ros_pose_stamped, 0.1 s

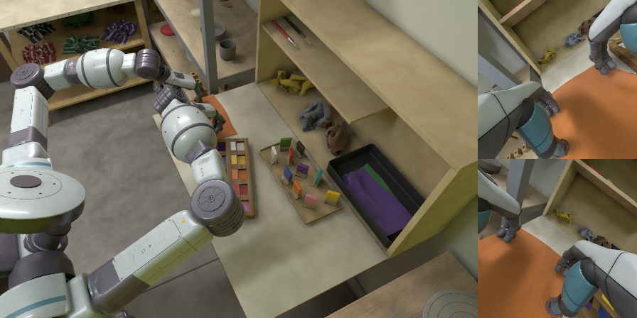R 697 308 38, 1 -1 -100, 100 4 1, 62, tips 21 17 153, 30 99 154, 5 99 155. L 695 492 21, 0 1 -100, -100 3 0, 62, tips 22 -16 153, 30 -99 154, 6 -100 154. Base. Camera 418 -595 1088, 26 55 -80, 90 -43 0
right_pose: {position: {x: 0.6970, y: 0.3076, z: 0.0376}, orientation: {x: 0.694, y: 0.720, z: 0.000, w: 0.004}}
right_gripper: {position: 0.0615}
right_thumb: {thumb_x: 0.0213, thumb_y: 0.0169, thumb_z: 0.1535}
right_index: {index_x: 0.0299, index_y: 0.0989, index_z: 0.1545}
right_middle: {middle_x: 0.0055, middle_y: 0.0988, middle_z: 0.1547}
left_pose: {position: {x: 0.6947, y: 0.4917, z: 0.0210}, orientation: {x: -0.696, y: 0.718, z: 0.001, w: 0.004}}
left_gripper: {position: 0.0622}
left_thumb: {thumb_x: 0.0215, thumb_y: -0.0165, thumb_z: 0.1531}
left_index: {index_x: 0.0299, index_y: -0.0987, index_z: 0.1544}
left_middle: {middle_x: 0.0057, middle_y: -0.0995, middle_z: 0.1543}
base: {forward: 0.0000, left: 0.0000, turn_left: 0.000}

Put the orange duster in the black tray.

right_pose: {position: {x: 0.6977, y: 0.3091, z: 0.0271}, orientation: {x: 0.694, y: 0.720, z: 0.000, w: 0.004}}
right_gripper: {position: 0.0617}
right_thumb: {thumb_x: 0.0214, thumb_y: 0.0172, thumb_z: 0.1535}
right_index: {index_x: 0.0299, index_y: 0.0983, index_z: 0.1545}
right_middle: {middle_x: 0.0063, middle_y: 0.0985, middle_z: 0.1547}
left_pose: {position: {x: 0.6942, y: 0.4931, z: 0.0190}, orientation: {x: -0.697, y: 0.717, z: 0.002, w: 0.002}}
left_gripper: {position: 0.0619}
left_thumb: {thumb_x: 0.0215, thumb_y: -0.0175, thumb_z: 0.1531}
left_index: {index_x: 0.0298, index_y: -0.0981, index_z: 0.1544}
left_middle: {middle_x: 0.0053, middle_y: -0.1003, middle_z: 0.1547}
base: {forward: 0.0000, left: -0.0001, turn_left: 0.000}
